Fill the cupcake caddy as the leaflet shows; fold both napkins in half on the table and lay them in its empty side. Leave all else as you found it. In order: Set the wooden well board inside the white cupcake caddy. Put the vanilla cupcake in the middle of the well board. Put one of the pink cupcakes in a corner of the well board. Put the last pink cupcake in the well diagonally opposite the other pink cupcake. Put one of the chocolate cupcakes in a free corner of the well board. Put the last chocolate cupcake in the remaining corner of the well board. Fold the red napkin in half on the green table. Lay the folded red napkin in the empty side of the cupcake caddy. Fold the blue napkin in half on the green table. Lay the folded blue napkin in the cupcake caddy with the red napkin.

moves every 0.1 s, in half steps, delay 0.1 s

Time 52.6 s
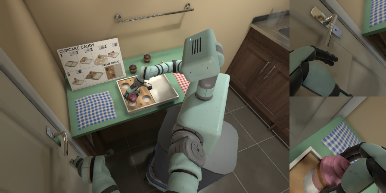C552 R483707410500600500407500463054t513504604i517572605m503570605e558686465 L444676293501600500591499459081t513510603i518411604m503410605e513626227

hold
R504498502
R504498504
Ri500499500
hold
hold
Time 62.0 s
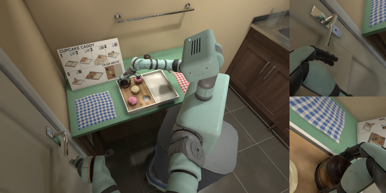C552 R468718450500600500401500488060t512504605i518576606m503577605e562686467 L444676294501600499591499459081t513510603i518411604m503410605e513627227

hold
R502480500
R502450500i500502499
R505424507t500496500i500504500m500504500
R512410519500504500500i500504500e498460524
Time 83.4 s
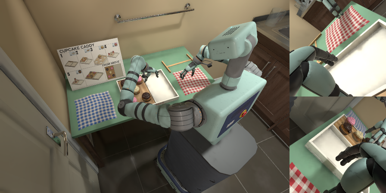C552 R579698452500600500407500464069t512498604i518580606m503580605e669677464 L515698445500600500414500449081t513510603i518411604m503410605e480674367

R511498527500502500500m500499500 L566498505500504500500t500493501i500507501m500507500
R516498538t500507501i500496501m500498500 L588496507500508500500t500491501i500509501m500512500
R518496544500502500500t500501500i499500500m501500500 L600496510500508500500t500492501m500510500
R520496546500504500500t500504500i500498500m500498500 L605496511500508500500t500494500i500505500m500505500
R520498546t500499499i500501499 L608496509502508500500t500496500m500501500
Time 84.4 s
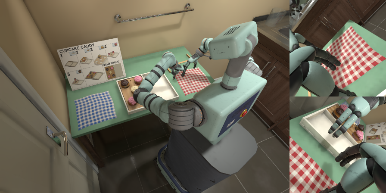C552 R589698476500600499405499468062t513502605i518577605m503577605e676673462 L569698451499600500408499462060t513496605i518424606m504424605e503676391

R518496544502504500500 L606496509500508498500
R518496544e496502502 L606496509500508498500
R516498544 L604498508502508498500
R514510544500504500500 L602508506502508498500e575488532
R512526539 L592526507502508498500e563476528
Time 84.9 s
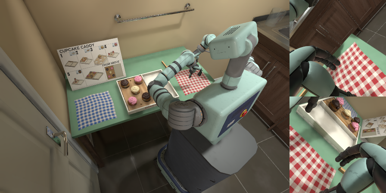C552 R593700489499600499404499471062t513502604i518577605m503577605e675673463 L598699454500600499405500469062t513498605i518423606m504424605e523673402

R504556524502506500500 L562556506502508498500e538480518
R495580512502506500500 L530580505502508496500e518496506
R492574501502504500500 L508576503e508506501
R492554497502504502500 L498554502502502498500e504506498
R496526496 L496526500e502502498
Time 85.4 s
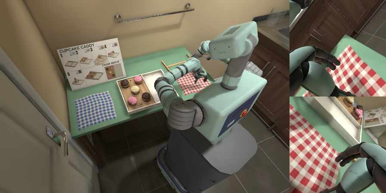C552 R593717494498600499403498475062t513502604i518577605m503577605e672683458 L607717456501600500403501475062t513498605i518423606m504424605e529671404

R500506496 L498506498
hold
hold
R498496498
hold
L498496498
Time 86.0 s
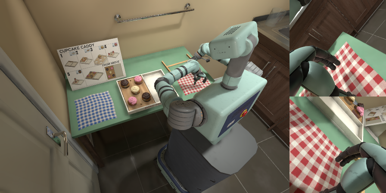C552 R593718494498600500403498475062t513502604i518577605m503577605e672684458 L607718456501600500403501475062t513498605i518423606m504424605e529671404

R498494496
hold
R498496498
hold
hold
R498522496 L498522496e500498500
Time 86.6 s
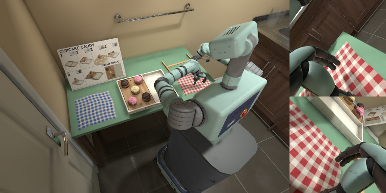C552 R592718493498600500403498475062t513502604i518577605m503577605e672684458 L607718456501600500403501475062t513498605i518423606m504424605e529671404

R499544494 L497546494e502498502
R498542496 L496542496e504500500
R500528498t500502500i500497500m500497500 L498528496t500499500i500501500m500502500e506502501
R500512496t500505500i500496500m500498500 L500512496m500501500e504498502
Rt500503500i500498500m500498500 Lt500492500i500505500m500503500e502494504
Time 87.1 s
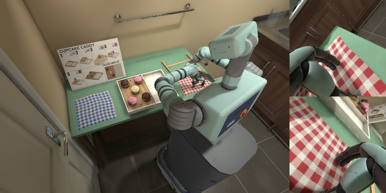C552 R592726493498600500403498475060t512502604i518574605m503576605e670688455 L606727455501600501403501475061t511498605i518424606m503425605e529670405

Rt501505500i500498500 L498504500t501497500i500503500m500504500
Rt502514500i500493500m501495500 Lt501496500i500503500m500505500e500492502
R500508498t502523499i500487500m500492500 L498504500500498498500t501500500i500504500
R500508498498498500500t502526498i500486499m500490499 Lt501500500e500492502
Rt502527497i500488498m500490499 L498504500i500504500m500505500
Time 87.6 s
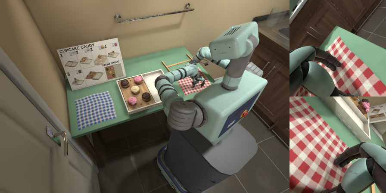C552 R593726493499600500403499475048t512507604i518565605m503570605e670688456 L607727455501600501403502474059t511499604i518429606m503427605e529667406

R498508498500498502500t502526496i500489498m500492499 Li500504500m500505500e500492504
Rt502526495i500492498m500493499 Li500504500m500505500
R494508495t502521497i500496500m500495500 Li500504500m500505500
Rt502519497i500498500m500496500 L494504499500498500500
R494508495498498504500t501497501i500507502m500500501 Li500505500m500507500
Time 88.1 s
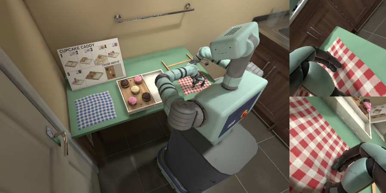C552 R593727493499600501403499474026t512518604i518553603m503560604e670688456 L607727456502600501404502474057t512500604i518432606m504430605e529665407

R494508495t501502500i500503501 Lm500505500
Rt501500500i500504501m500499501 L496504500500498498500i500507500m500507500
R498508496498500504500t501506500i500499500m500500501 Lm500510500
Rt502515498i500494499m500497499 L496506500i500506500m500507500
Rt503523495i499489497m500495498 L498506500i500507500m500505500
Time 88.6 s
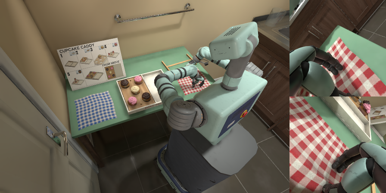C552 R592726493498600500404498473031t512514604i518556605m503559605e670688456 L606727456502600501404502472048t512499604i518437606m504439605e528665406

R498510496498498504500t503525494i499489497m500494498 L498506500500500498500m500506500
Li500508499
R494508495t503516496m500497500 Lt501493501i500506499m500501500
R496504496500500504500t502511497i500498500m500497500 L494504499500498498500t501483500i499512497m500502498
Rt502511497i500496499m500497500 Lt501475498i499514495m500505497
